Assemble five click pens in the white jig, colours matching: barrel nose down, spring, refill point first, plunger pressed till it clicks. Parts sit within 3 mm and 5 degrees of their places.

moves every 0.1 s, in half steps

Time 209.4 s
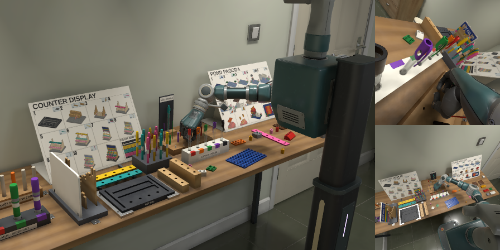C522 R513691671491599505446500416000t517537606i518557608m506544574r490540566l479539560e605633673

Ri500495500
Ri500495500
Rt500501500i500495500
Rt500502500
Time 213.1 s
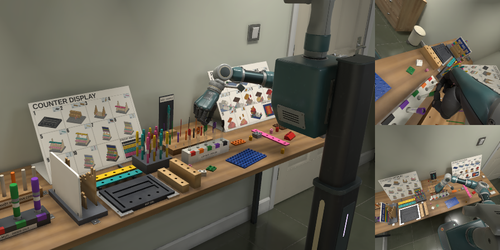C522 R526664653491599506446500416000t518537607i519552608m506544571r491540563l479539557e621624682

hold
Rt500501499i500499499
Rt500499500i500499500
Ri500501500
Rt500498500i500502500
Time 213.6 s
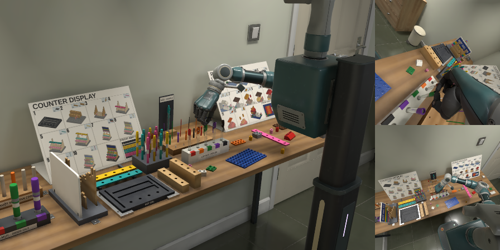C522 R526664653491599506446500416000t517537606i519552608m506544571r491540563l479539557e621624682

Rt500496500i499507500m500500501r500500501l500500501
Rt500495501i499508500m500500502r500500502l500500502
Rt500498500m500500502
Rm500500502r500500502
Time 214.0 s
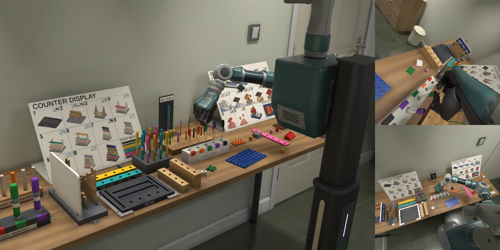C522 R526664653491599506446500416005t517532607i518560608m507544572r491540565l479539558e621624682

R497490500l500500501
R493474500m500500501
R475482510
R447510525
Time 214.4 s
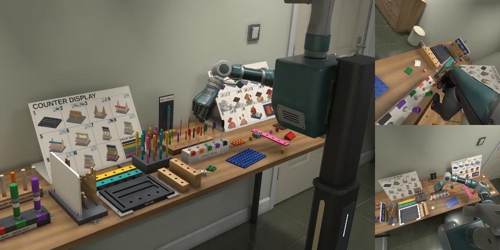C522 R524661654491599506446500416004t517533606i518561608m507544574r491540566l479539559e618623682

R428538534
R427560535e431510475
R438576529e438516471
R452586522e445524468
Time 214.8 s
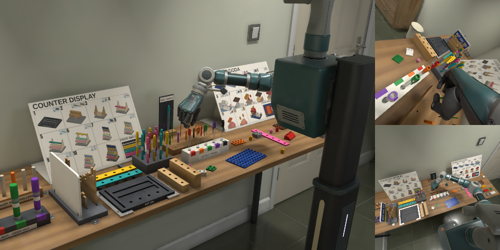C522 R509673662492600505446500416004t517533606i518561608m507544574r491540566l479539559e604625677

R470580514
R485562506
R496540501
R499516498
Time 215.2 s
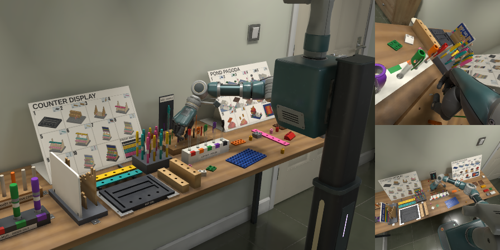C522 R504687665491599505446500416004t517533606i518561608m507544574r491540566l479539559e599630672

hold
hold
R500500497
R500506497
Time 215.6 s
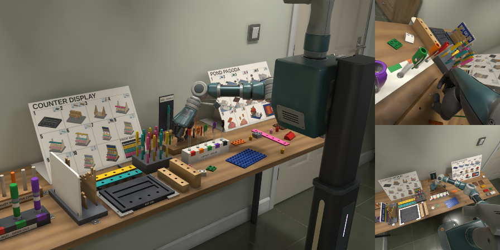C522 R504687665491599506446500416004t517533606i518561608m507544574r491540566l479539559e599630672

R500514497499498498500
R500518497
R500518497
R500514497
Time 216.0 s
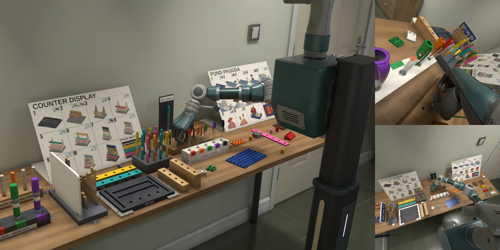C522 R504691664492600505446500416004t517533606i518561608m507544574r491540566l479539559e598632670

hold
hold
hold
Rt500505500i500495500
hold
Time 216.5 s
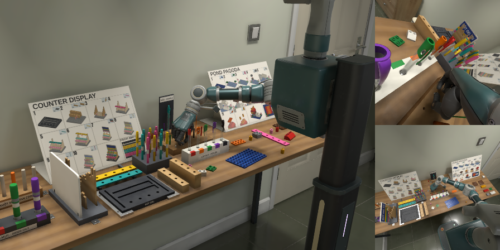C522 R504691665492600505446500416000t517535606i518558608m507544574r491540566l479539559e597632670

Ri501495500
Ri501495500
Ri501495499
Rt500501500
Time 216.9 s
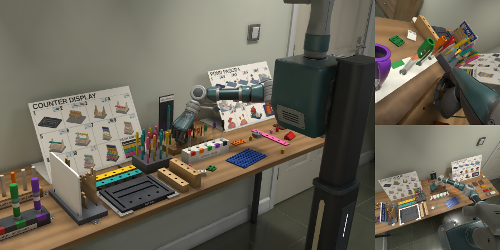C522 R504691665492600505446500416000t517538607i519553608m507544574r491540566l479539559e597632670

Rt500499499i500499499
Rt500501499i500499499m500500499r499500499l500500499
Ri500498499m500500498r499500498l500500498
Rm500500497
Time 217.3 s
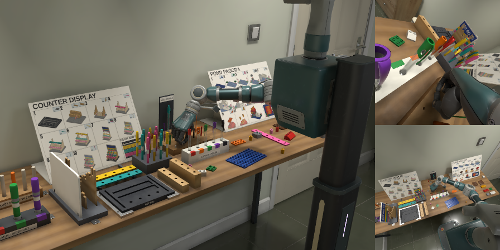C522 R504691665492600505446500416000t517537606i519553608m507544572r490540564l479539558e597632670

Rr500501498
hold
Rl501500499
R500490497r500500499
R500476497
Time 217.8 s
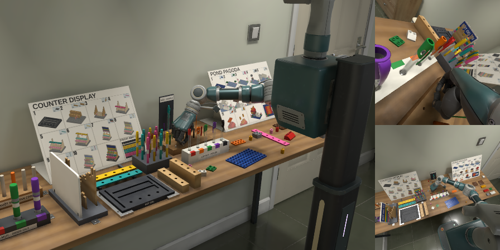C522 R504691664492600505446500416000t517537606i519552608m507544571r490541563l479539557e598632670

R504456492
R512438482
R520424473e527472528
R526416467
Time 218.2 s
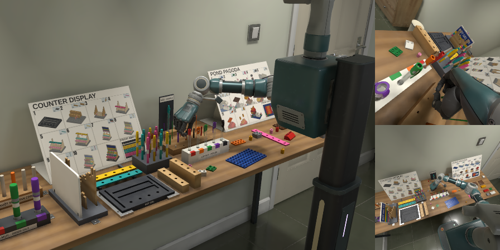C522 R507678661492599505446500416000t517537606i519552608m507544571r490541562l479539557e602628675

R528412460
R532414455500500500500
R535422453
R537434452
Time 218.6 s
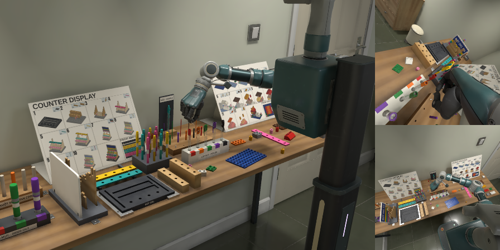C522 R514660653491599506446500416000t517537606i519552608m507544571r490541562l479539557e608622680

R532462458
R519500472500500500500
R508518484
hold
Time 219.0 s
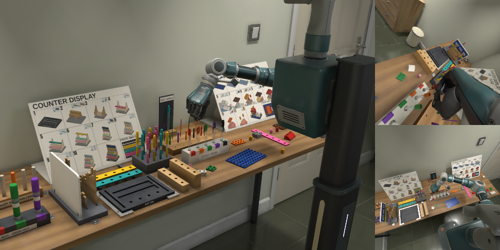C522 R519658647491599506446500416000t517537606i519552608m507544571r490541562l479539557e612622681

hold
hold
R499508498498500497500
R499518498497500495500
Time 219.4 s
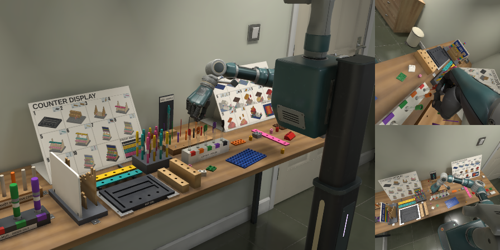C522 R519658647492600505446500416000t517537606i519552608m507544571r490541562l479539557e612622681

R499520498e496502498
R500516497500500497500
R500516497
R500518497
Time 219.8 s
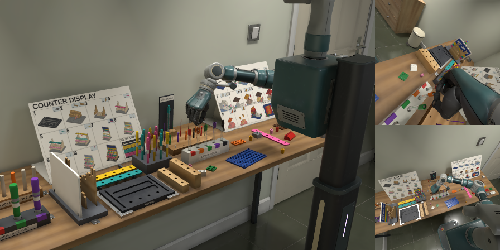C522 R519663647494600504446501416000t517537606i519552608m507544571r490541562l479539557e611623680

R500512497
hold
hold
hold
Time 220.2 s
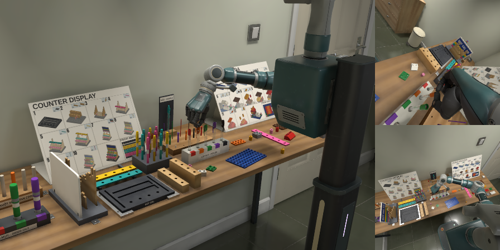C522 R519664647494600504446501416000t517537606i519552608m507544571r490541562l479539557e611624680

Ri500499500
Rt501500500i500499500
Rt500499500i500501500
Rt500498500i500502500
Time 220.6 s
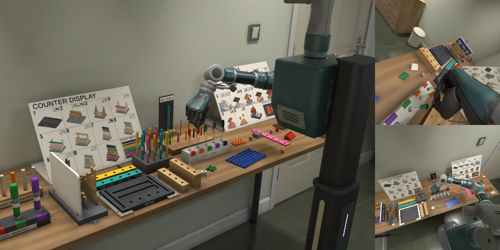C522 R519664647494600504446501416000t518537606i519553608m507544571r490541562l479539557e611624680

Rt500496500i500505500
Rt500495501i499508500m500500502r500500502l500500502
Rt500497500
Rt500499500m500500503r500500502
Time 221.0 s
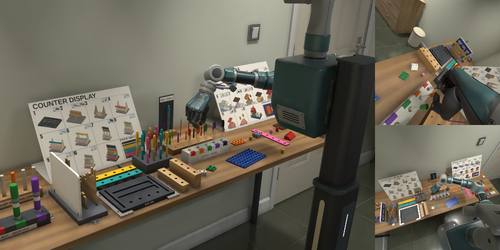C522 R519664647494600504446501416005t517532607i518560608m507543573r490541564l479539558e611624680

Rr500500502l500500501
Rl500500501
R496490498
R493474500
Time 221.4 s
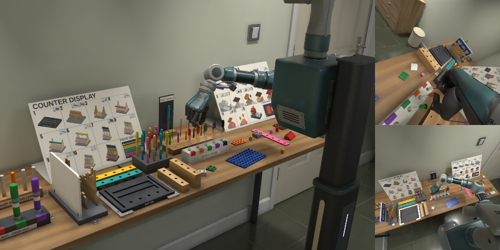C522 R518663647494600504446501416005t517532607i518561608m507543574r490541566l478539559e611624680

R473480510
R446508524
R427540532500500503500
R424562531
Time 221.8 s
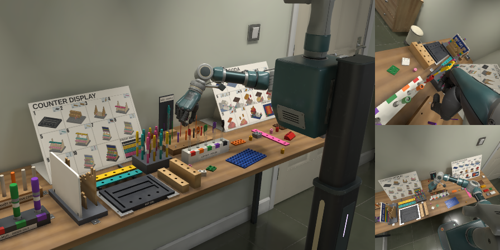C522 R506667653494600504446500416005t518532607i518561608m507543574r490541566l478539559e602623677

R435576529502502503500
R449584521
R468580513502500503500
R483564507
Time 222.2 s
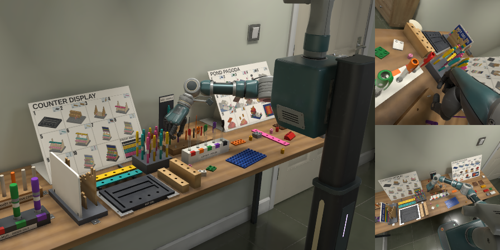C522 R496683657492600504446499416005t518532607i518561608m507543574r490541566l478539559e591628669

R494540502
R499516498e495500496
R500502497
hold
